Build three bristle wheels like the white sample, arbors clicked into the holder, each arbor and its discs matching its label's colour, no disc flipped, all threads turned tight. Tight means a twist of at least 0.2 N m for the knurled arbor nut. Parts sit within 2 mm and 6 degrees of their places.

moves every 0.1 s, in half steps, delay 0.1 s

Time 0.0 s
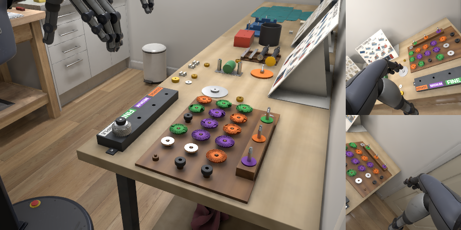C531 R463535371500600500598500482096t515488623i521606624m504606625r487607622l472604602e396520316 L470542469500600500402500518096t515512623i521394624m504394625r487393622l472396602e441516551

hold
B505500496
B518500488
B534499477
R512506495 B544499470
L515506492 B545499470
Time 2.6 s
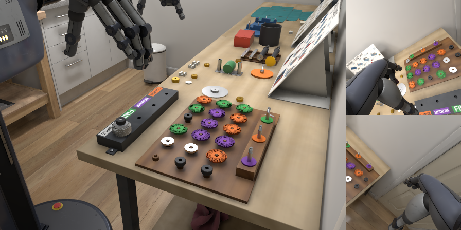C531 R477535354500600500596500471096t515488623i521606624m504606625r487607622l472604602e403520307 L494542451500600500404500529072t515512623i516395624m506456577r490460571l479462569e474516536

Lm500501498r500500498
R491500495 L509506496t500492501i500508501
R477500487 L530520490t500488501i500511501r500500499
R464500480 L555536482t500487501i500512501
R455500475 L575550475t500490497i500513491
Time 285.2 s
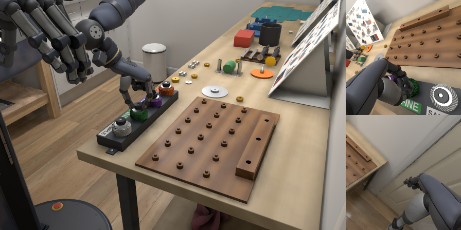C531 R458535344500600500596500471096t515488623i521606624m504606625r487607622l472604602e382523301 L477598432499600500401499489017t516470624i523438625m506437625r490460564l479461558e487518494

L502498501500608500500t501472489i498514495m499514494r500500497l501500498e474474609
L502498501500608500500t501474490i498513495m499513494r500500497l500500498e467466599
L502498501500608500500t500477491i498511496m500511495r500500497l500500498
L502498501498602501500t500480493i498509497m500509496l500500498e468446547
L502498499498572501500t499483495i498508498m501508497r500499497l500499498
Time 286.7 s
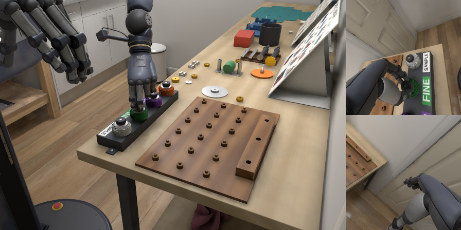C531 R458535344500600500596500471096t515488623i521606624m504606625r487607622l472604602e382523301 L476598433500600500495500600018t516470624i524438626m506437626r490457556l478458551e477495514

L501500498498522499500t498484495e507538529
L501498498500522500500t498483495
L501498498499522502500t499481494m500508497
L501498498499522502500i499509498
L501498498500522500500t498481494e504552524
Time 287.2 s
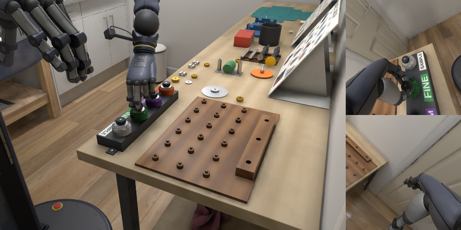C531 R458534344500600500596500471096t515488623i521606624m504606625r487607622l472604602e382523301 L477598433500600500515500599017t516471624i523438625m506438625r490457556l478458551e478505521

L501498498500524500500t498482494
L501498498499524502500t498484495i499507497m500507497e504548516
L501498498499524502500t498487496i499505498m500505498
L501498498500546500500t498488496
L501498498502576501500t498487496
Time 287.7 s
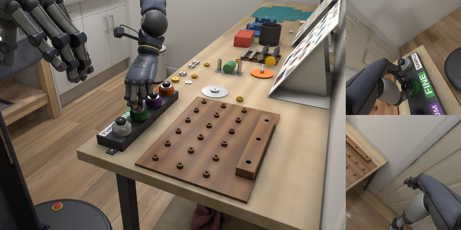C531 R458534344500600500596500471096t515488623i521606624m504606625r487607622l472604602e382523301 L477598433500600500536500593018t516471624i524439625m507438626r490457556l478458551e479517526

L501498498502596501500t498485496i498507498m499507497
L501498498499606502500t498483495i498508498m499508497e529530425
L501498498499608502500t498482494i498509497m500508496
L499498498502608501500e523510403
Re500502500 L499498498502610501500t498484495
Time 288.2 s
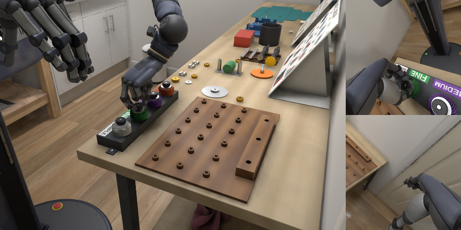C531 R458534344500600500596500471096t515488623i521606624m504606625r487607622l472604602e382523301 L477598433500600499593500536017t516470624i524438626m506437626r490457556l478458551e485527511

L499496498502610501500
L499498498502608501500t499481494m499509497
L499496498502608501500i498510497e500492423
L499496498502610501500
L497498497502610499500m500510496e495482443
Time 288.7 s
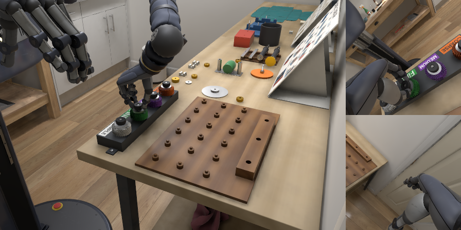C531 R458535344500600500596500471096t515488623i521606624m504606625r487607622l472604602e382523301 L477598433500600499581500442017t516470624i524438625m506437626r490457556l478458551e488526488

L497496497502582499500t499483494m500509496
L498496499502538501500t498484495i498509497
L498496499500510500500t498485495
Lt498486496i499509497m500508497
Lt498487496i499508497
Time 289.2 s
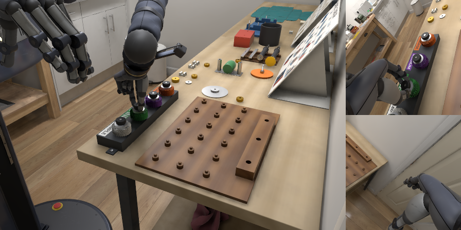C531 R458535344500600500596500471096t515488623i521606624m504606625r487607622l472604602e382523301 L477598433499600500537500407017t515469624i524438626m506437626r490457556l478458551e487524480

L496498499501496498500t499493498i499504499m500504499
L498498499501490498500t501500500i499499500m499500500
L498498499500462500500t500501500i499498500m500498500
L498500499500424500500t500502500i500497500m500497500e504512532
L498500499500400500500t500504500i500497500m500497500
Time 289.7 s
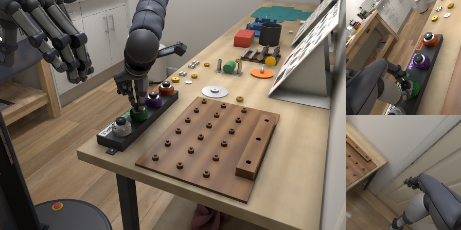C531 R458535344500600500596500471096t515488623i521606624m504606625r487607622l472604602e382523301 L477598432500600500548500412021t516471624i524436626m506435626r490457556l478458551e487525482

Re498500499 L499500502500392500500m500497500e503510565
L499500502499390502500t500501500
L499500502500390500500i500498500r500501502l500501501e494506588
Re498498499 L499500502500392500500i500499500r500502506l501502505e490498590
L499500502500392500500m500500499r500501504l500501504
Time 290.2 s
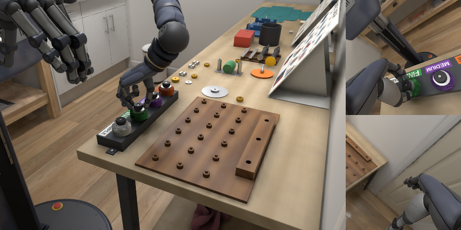C531 R458535344500600500596500471096t515488623i521606624m504606625r487607622l472604602e382522301 L477598432500600500600500490027t516474624i524432626m506431626r490457556l478458551e488528499

L499500502498392499500r500503504l501502504e476488593
L499500502498392499500t499500500r500502504l501502503
L499498502498396499500l501501503
L499498502500406500500e474460555
L498500499500416500500r500500502l500500501
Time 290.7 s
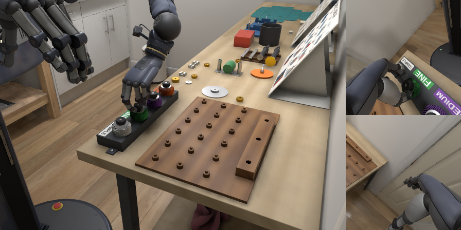C531 R458534344500600500596500471096t515488623i521606624m504606625r487607622l472604602e382523302 L477598433500600500562500578027t515474624i524432626m506432625r490461564l479462557e482524522

L499500498498434499500r500499502l500500501e487440509
L499500498498450499500
L500498500500456500500l500499501
L498500501502458501500e495458486
L498500501500460500500e496502505
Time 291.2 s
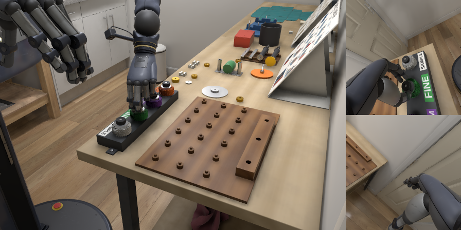C531 R458535344500600500596500471096t515488623i521606624m504606625r487607622l472604602e382522301 L477598432500600500509500600027t515474624i524432626m506432625r490460566l479461559e478509524

L498500499500450500500e499554535
L500500500500436500500
L504500501500428500500
L504500499501418498500
L503498497501402498500e527546456
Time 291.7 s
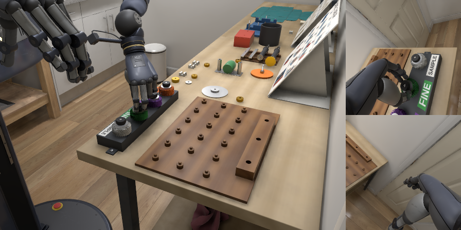C531 R458534345500600500596500471096t515488623i521606624m504606625r487607622l472604602e382522301 L476598433499600501460499592027t515474624i524432626m506432625r490460566l478461560e478520529

L501498496499392498500
L501500498499390498500e538534399
L498500499500390500500
L498500499502390501500e525528380
L498502499502392501500e516494380
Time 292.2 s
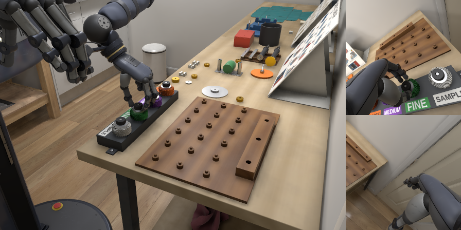C531 R458534344500600500596500471096t515488623i521606624m504606625r487607622l472604602e382522301 L477598433500600499402500520028t515474624i524432626m506432625r490460566l478461560e486531509

Re502504501 L498500499504394501500e510454382
L500500500504422499500e502452418
L500500500502464499500
hold
hold
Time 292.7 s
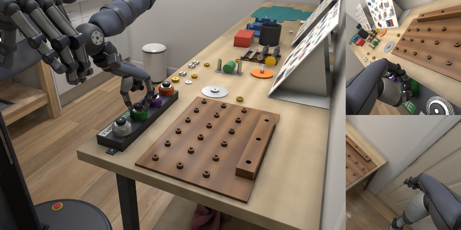C531 R458535344500600500596500471096t515488623i521606624m504606625r487607622l472604602e382523301 L477598432501600500415501448027t515474624i524432626m506431625r490460566l478461560e488526487

L499500502
hold
Lt500495500i500507499m500505500
L500500500500504500500e500486500
L500500500500510500500t500495500i500505500m500505500e500474500
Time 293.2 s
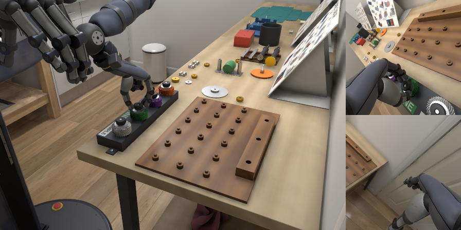C531 R458535344500600500596500471096t515488623i521606624m504606625r487607622l472604602e382523301 L477598432500600500415500448025t515473624i524433626m506433625r490460566l478461560e488526487

L499500502500518500500t501492498i499502499m500503499e498470501
L500500500500532500500t502480493i498508497m500508496r500500497l501500498
L500500500499564502500t503470488i498514495m500513494
L501500502499592502500t502470487i498515495m500513494r500500497l501500497
L501498502500606500500t502470487m500514494r500500497
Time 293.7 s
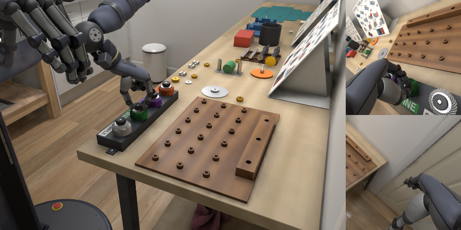C531 R458535344500600500596500471096t515488623i521606624m504606625r487607622l472604602e382523301 L477598432500600500404500474017t516469624i524438625m506436625r490460564l479461558e487520491

L502498501500608500500m499513494r500500497l500500498e481470600
L502500501500608500500t502472488i498513495r500500497l500500498
L502498501498608499500t501474490i498512496m499511495r500500497l500500498e465468596
L504498501498608499500t501477491i498510496m500510496l500499498
L504500501498596499500t500478492m500509496r500499497l500499498e471446538
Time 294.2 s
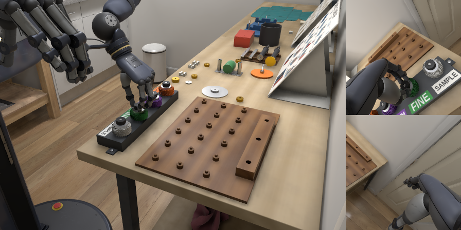C531 R458535344500600500596500471096t515488623i521606624m504606625r487607622l472604602e382523301 L476598432500600501425499566016t516469624i524438625m505436624r490460560l479460554e482512516

L504498499498564499500t500479493i498509497l500499498
L505498497499536502500t500479492i498510497l500499498
L505498497499524502500t500478492r499499499
L504498499500522500500t500476491i498511497m500510496l500499499
L502498499500522500500t500474490i498512496m500511496r500499499
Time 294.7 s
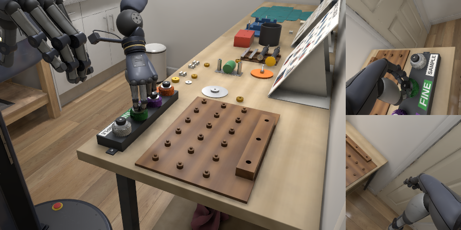C531 R458535344500600500596500471096t515488623i521606624m504606625r487607622l472604602e382523301 L476598433500600500471500596017t516469624i523438625m506436624r490459557l478459551e478501519

L503498497500520500500r500498499e496472476
L504498499500520500500t500475490e497482482
L504498499500522500500t500476491i499511496m500510496e499490489
L502500499500522500500t500477491e500496492
L505500497500520500500e502504499
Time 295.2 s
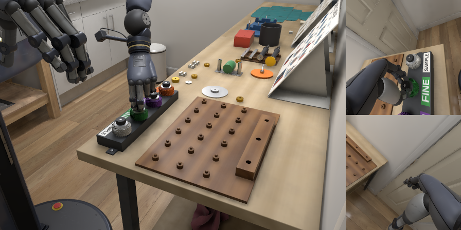C531 R458534344500600500596500471096t515488623i521606624m504606625r487607622l472604602e382523301 L476598433500600500492500600017t515469624i523438625m506436625r490457556l478458551e477495515

L505498497500520500500t499478492i498509497
L503498497500522500500m500509496e507542529
L503498497499522502500
L503498497499522502500
L503498497500522500500e506560531
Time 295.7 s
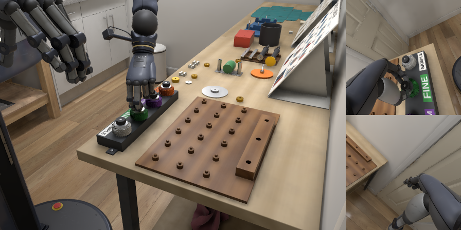C531 R458535344500600500596500471096t515488623i521606624m504606625r487607622l472604602e382523301 L476598433500600500512500599017t515469624i524438625m506436625r490457556l478458551e478503520

L503498497500522500500
L503498497499520502500
L503498497499520502500e504542509
L503498497500526500500
L503498497500550500500
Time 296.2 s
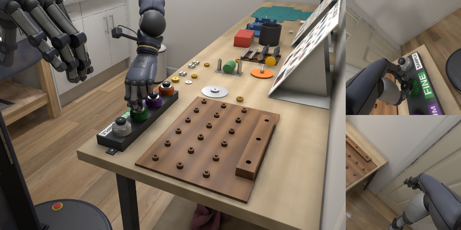C531 R458534344500600500596500471096t515488623i521606624m504606625r487607622l472604602e382523301 L476598433500600500531500595017t515469624i524438625m506436625r490457556l478458551e479516526

L503498497502578501500t500477491i499510497m500510496
L502498494501596502500
L502498494499606502500t500476490i498511496m499511495e530530423
L501498496499608502500e528512406
L499498496500608500500
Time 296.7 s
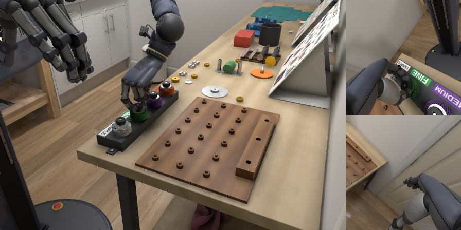C531 R458534345500600500596500471096t515488623i521606624m504606625r487607622l472604602e382523301 L477599433500600500586500552017t515469624i524438625m506436625r490457556l478458551e484526516

L500496494502608501500t500474490i498512496m500512495e517502399
L498496493502608501500t501471488i498514495m500514494
L497496495502610501500e506496412
L497496495502610501500t500472488i498513495m500513494e500488417
L495496495502608501500t500473489i497512496
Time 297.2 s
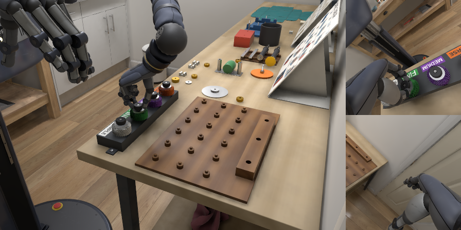C531 R458535344500600500596500471096t515488623i521606624m504606625r487607622l472604602e382523301 L477599433500600499590499456016t515469624i524438625m506436625r490457556l478458551e488527492

L497496497502606501500e495486443
L497496497502576501500t500475490i498511496m499512495
L494496498502536499500
Lt501476491
L496496499i498510496
